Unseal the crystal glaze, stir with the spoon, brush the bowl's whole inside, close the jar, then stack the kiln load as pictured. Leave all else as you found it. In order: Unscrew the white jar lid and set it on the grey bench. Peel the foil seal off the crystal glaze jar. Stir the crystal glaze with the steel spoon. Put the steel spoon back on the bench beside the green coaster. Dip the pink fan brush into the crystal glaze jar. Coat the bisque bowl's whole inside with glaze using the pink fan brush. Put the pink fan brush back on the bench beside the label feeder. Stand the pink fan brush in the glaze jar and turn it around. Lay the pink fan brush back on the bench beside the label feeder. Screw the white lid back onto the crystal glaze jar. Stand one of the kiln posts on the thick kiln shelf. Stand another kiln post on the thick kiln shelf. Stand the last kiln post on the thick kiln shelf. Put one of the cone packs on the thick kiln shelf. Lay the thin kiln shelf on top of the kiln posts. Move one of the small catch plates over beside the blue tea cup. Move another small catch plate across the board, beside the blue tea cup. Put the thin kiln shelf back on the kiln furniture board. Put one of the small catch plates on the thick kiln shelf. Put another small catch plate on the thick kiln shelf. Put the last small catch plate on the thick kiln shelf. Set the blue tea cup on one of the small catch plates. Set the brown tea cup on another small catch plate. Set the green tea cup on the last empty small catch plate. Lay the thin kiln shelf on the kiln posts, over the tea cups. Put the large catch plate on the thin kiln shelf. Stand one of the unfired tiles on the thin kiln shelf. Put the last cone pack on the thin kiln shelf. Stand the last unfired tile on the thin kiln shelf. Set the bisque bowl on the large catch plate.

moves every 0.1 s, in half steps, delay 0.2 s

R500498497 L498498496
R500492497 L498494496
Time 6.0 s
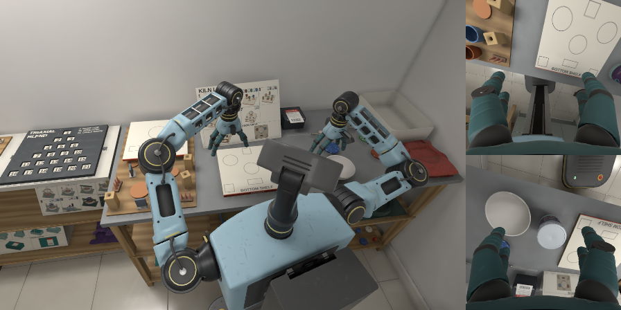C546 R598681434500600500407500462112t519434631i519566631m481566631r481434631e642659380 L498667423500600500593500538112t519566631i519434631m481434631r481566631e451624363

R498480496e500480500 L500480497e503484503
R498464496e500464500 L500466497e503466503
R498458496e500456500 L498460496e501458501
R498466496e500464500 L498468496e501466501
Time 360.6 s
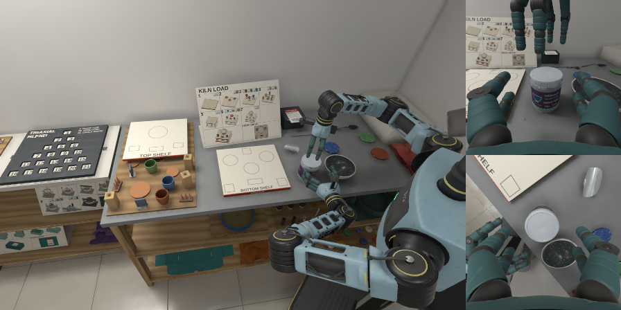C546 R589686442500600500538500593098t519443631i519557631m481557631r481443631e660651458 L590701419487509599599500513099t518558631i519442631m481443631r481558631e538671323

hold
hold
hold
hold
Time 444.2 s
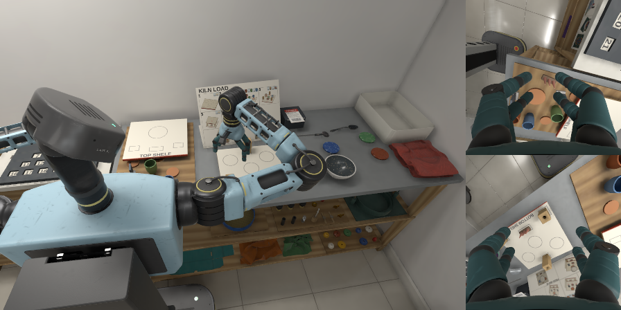C546 R501670417500600500408500539098t519443631i519557631m481557631r481443631e551636363 L366688408499600500461500592034t518525631i519475631m481475631r481525631e310627356

R498562496e500558500 L500562497e500560503
R497564497e500556500 L500564497e500558503
R499558499e500550500 L500558497e500552503
R500544497e499544501 L500544497e501542501
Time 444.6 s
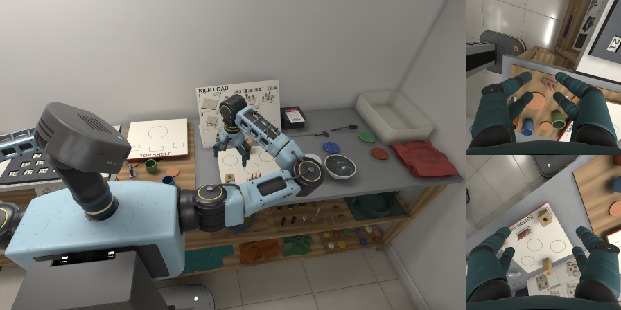C546 R501679417500600500408500539098t519443631i519557631m481557631r481443631e551645363 L366697408499600500461500592034t518525631i519475631m481475631r481525631e310637356

R500542497e499544501 L500542497e500544500
R500542497e499546501 L499542499e501546501
R500546497e499548501 L499546499e501548501
R500548497e499552501 L499550499e501550501
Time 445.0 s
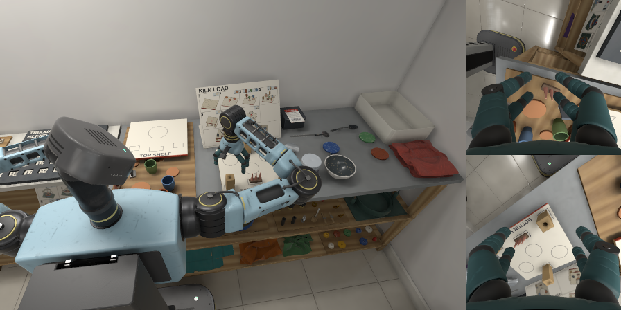C546 R501688417500600500408500539098t519443631i519557631m481557631r481443631e551653363 L366706408499600500461500592034t518525631i519475631m481475631r481525631e310645356

R500546497e499554504 L500546497e500550500
R499534499e497548506 L500534497e500544500
hold
hold
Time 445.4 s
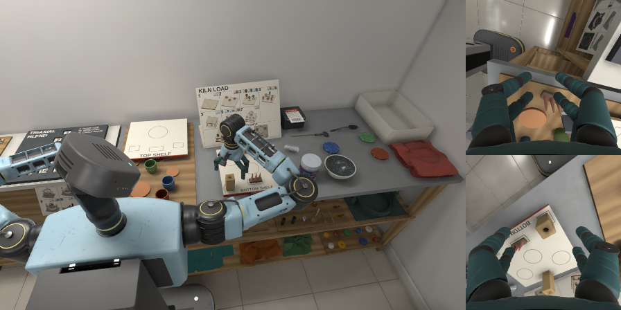C546 R501696417500600500408500539098t519443631i519557631m481557631r481443631e551662363 L366714408499600500461500592034t518525631i519475631m481475631r481525631e310654356

hold
hold
hold
hold
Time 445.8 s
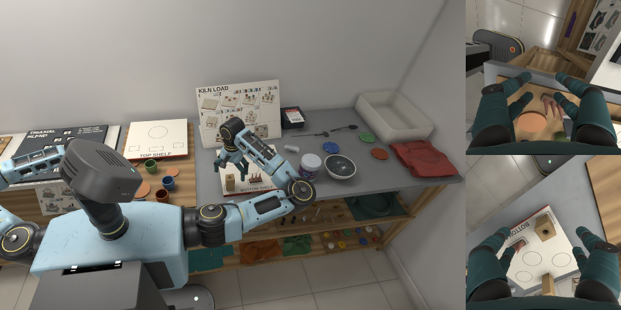C546 R501697417500600500408500539098t519443631i519557631m481557631r481443631e551663363 L366716408499600500461500592034t518525631i519475631m481475631r481525631e310655356

R472492537506502514500t500503500i500498500m500498500r500502500 L499466516499484489500t500498500i500502500m500502500r500499500
R445484574516506527500t500513500i500488500m500488500r500511500 L496434534497466476500i500503499m500504499r500496499
R423484601524508543500r500511500 L494422554494450465500t500495499i500509498m500509498r500491498
R417490608528510549500t500512500i500488500m500488500r500511500 L495432565494440459500t500499500i500502500m500502500r500497500
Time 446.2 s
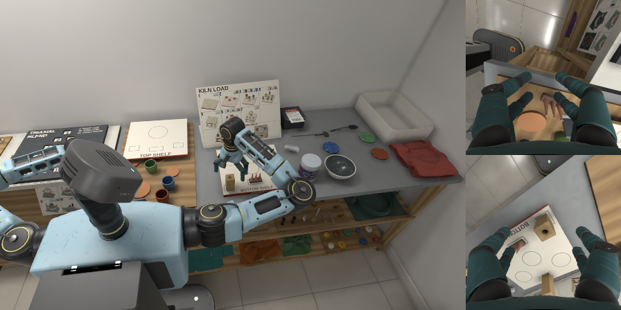C546 R498697421495600502408495540096t519444631i519556631m481556631r481444631e549665367 L366712409503600500456501590032t518524631i519476631m481476631r481524631e310654355

R417496608531512552500t500512500i500489500m500489500r500511500 L496442574493436456500i500499501m500498501r500502501
R417500608533512553500t500512500i500488500m500488500r500511500 L497450578493434456500r500504501
R418502606533512553500t500512500i500488500m500488500r500511500 L496460582493436456500
R417506608533512556500t500512500i500488500m500488500r500511500e479534524 L496468585495436458500
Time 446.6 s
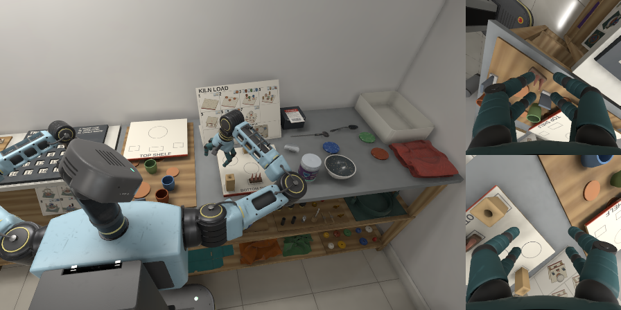C546 R483695441468593519417463542065t519461631i519542631m481542631r481457631e545669374 L366700422528596501429520568027t518522631i519479630m481479631r481521631e310653356

R418510609533512556500t500511500i500488500m500488500r500512500e473538527 L495474590496434456500
R420516608533512553500t500505500i500489500m500489500r500512500e465544533 L495478590496434456500
R421526606531512549500t500504500i500494500m500495500r500506500 L495482590495434455500e509510516
R426534598528510544500i500496500m500496500r500505500 L498486589495434455500
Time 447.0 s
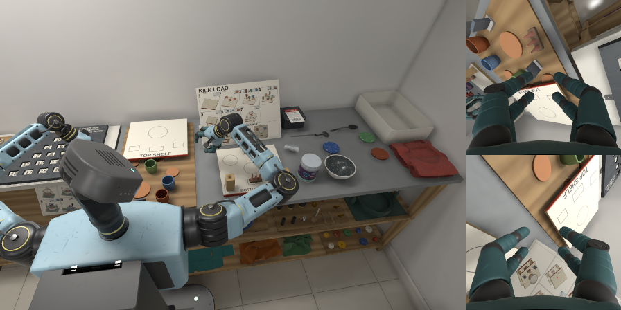C546 R467697462442572537438431537038t519475631i519529631m481529631r481470632e539675380 L365694438550586513417543534029t518523631i519477631m481477631r481523631e312655360

R450528565519508530500t500505499i500495498m500495498r500505498 L498490589495434458500
Rt500501500i500499500m500499500r500502500 L498494589495434458500
Rm500499500r500501500 L501496589496434456500
R500498497 L501498589496434456500
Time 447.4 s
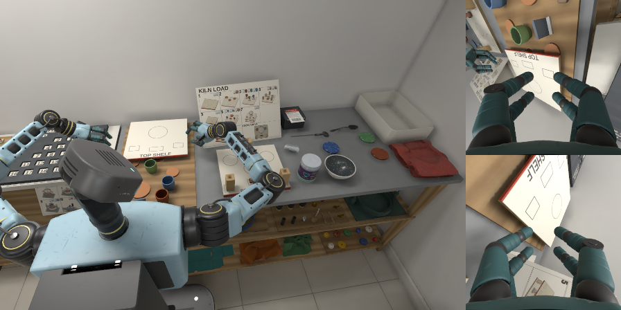C546 R455702478429551549458414530027t519479631i519522630m481523631r481477631e532683385 L365691458563569535428569494029t518523631i519477631m481477631r481523631e314657363

Rt500499500 L501504592496432456500
R499500499 L499514591495436458500
L501546574497454470500
L501572552499474483500
